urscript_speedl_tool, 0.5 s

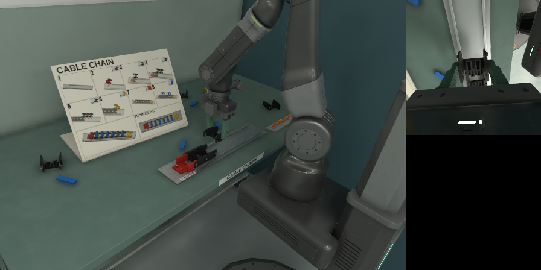R 86 514 879, 4 100 -3, 70 -5 -72, 56. Base. Camera 593, 4 52 86, 100 -8 0

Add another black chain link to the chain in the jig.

speedl(in_tool([-0.010, 0.002, 0.035, 0.00, 0.01, -0.04]), a=5)
rq_move(148)
set_base([0.000, 0.000, 0.000])
